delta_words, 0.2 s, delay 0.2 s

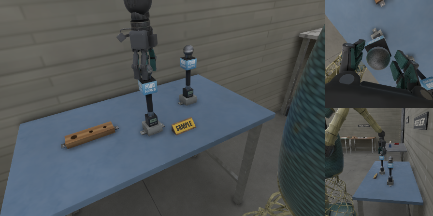R -77 251 668, -1 100 1, 30 -1 96, 74. Base. Camera 526, -3 53 85, 100 6 0

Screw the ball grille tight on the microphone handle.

R left 1 up 12 ccw 1 open 1 B500500500
